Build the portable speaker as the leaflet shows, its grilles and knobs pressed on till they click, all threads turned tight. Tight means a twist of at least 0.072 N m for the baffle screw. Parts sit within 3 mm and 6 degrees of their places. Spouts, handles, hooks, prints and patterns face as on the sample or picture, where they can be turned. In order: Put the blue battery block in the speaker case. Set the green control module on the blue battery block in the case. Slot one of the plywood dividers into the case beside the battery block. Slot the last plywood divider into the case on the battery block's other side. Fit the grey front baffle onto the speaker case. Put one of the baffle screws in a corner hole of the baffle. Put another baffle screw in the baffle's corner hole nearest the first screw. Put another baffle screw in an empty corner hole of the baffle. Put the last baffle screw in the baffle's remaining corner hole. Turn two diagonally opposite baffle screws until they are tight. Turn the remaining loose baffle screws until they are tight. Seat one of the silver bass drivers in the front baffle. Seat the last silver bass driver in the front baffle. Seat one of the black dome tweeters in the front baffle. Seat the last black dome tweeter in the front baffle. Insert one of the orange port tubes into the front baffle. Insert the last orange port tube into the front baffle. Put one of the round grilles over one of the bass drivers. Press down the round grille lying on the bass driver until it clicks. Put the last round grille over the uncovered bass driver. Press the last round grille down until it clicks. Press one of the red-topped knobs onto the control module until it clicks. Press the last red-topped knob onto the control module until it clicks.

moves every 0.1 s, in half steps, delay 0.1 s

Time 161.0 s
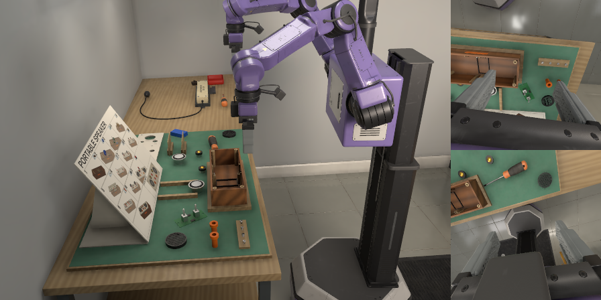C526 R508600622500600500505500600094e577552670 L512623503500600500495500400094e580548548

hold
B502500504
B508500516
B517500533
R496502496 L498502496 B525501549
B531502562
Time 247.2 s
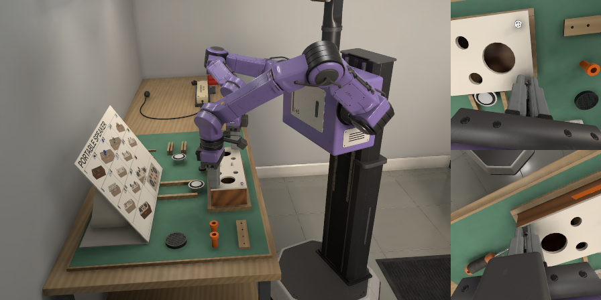C526 R504661574500600500460500408008e488596656 L486661510500600500455500411008e558568489

R502500498500668500500e512452495 L500500500500668500500
R500500498498668500500 L500500500502668500500
R500500498498668500500e516450493 L500500500502668500500
R500500498498668500500 L500502500502666500500
R500500498500668500500e519446489 L500502500500666500500e501556458
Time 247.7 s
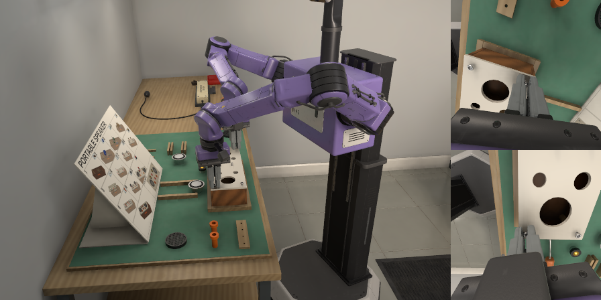C526 R504661574500600500400500496008e491586655 L486661510500600500400500501008e559578478

R500500498500668500500 L500500500500668500500
R500500498500668500500e523444488 L500500500500668500500
R500500498498668500500 L502500500500668498500
R500500500498668500500e531442482 L502502500500668498500e498556472
R500500500498668500500 L502500500500668498500
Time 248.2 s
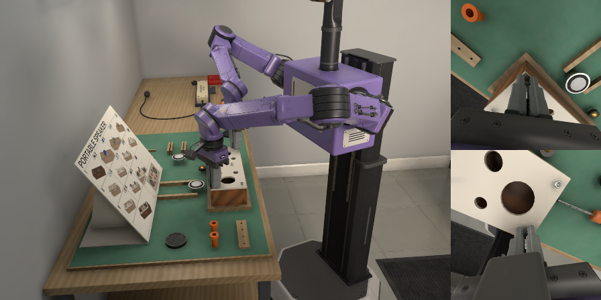C526 R504661574500600500452500588008e496575652 L486661510500600499457500590008e559588472

R500500500500660500500e536442475 L502500500502660500500
R500500500500620500500 L502500500502618500500
L502500500500570500500
hold
hold
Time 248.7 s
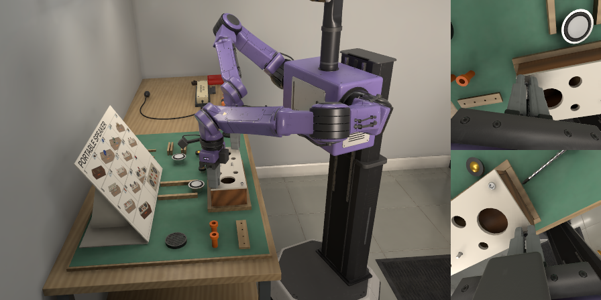C526 R504661574500600500534500594008e501567648 L486661510499600500538500592008e559595469

hold
hold
R500500500500450500507e485522509 L502500500500450498510
R500500500500400500500 L502500500500400498507
R500500500500358500500e464558525 L500500500500356500500e499458516
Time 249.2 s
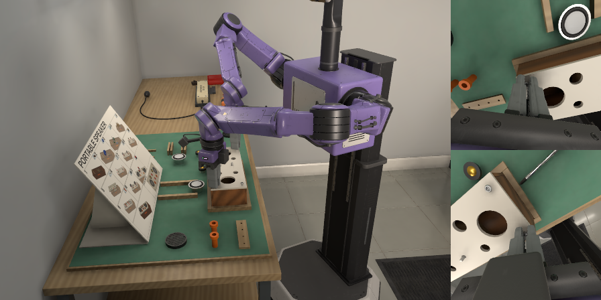C526 R504661574500600500518500598015e500569649 L487661510500600500524500597015e559593470

R500500500500340500500 L500500500500338500500
R500500500500336500500e466566523 L500500500500334500500
R500500500500334500500 L500500500500332500500
R500500500500332500500e471564518 L500498498500332500500e500450528
R500500500500332500500 L500498500500332500500
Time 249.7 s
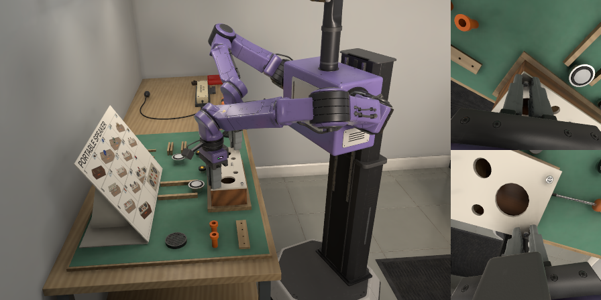C526 R504661574500600500429500571015e493581653 L486661510500600500433500574015e559583474

R500500500500332500500e477560514 L500498500500332500500
R500500500500332500500 L500500500500332500500
R500500500500332500500e483558509 L500500500500332500500e497448546
R500500500500332500500 L500498500500332500500
R500500500500332500500e486556507 L500498500500332500500e496450552
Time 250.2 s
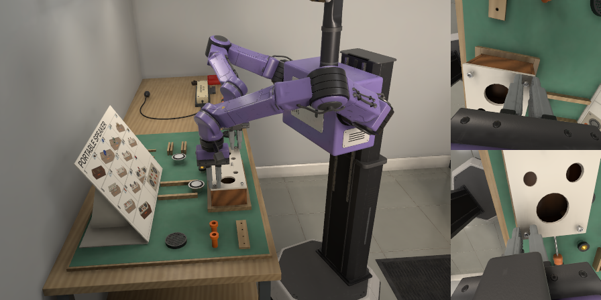C526 R504661574500600500406500467015e490592655 L486661510500600500404500472015e559573482

R500500500500332500500 L500498500500332500500
R500500500500332500500e488554505 L500500498500332500500
R500500500500332500500 L500500498500332500500
R500500500498332500500e492554507 L500498498500332500500
R500500500498334500500 L500498500500332500500
